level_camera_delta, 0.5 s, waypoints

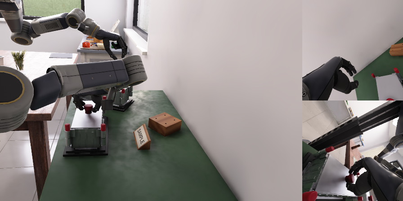R -178 320 680, -14 86 49, -97 -22 11, 26, tips 16 25 124, 24 65 126, 6 68 125, -10 43 55, -22 42 50. L -127 222 1031, 39 92 3, -92 39 -8, 20, tips 15 -29 125, 24 -64 126, 7 -64 126, -10 -40 66, -21 -39 60. Base. Camera 426, 3 38 92, 100 -8 0

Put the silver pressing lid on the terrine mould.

R485435497500500500514t499494500i500509500m500507500r500497508l501498506 L500500500500500500499t500500500i500500500m500500500r500500500l500500500 B500500500
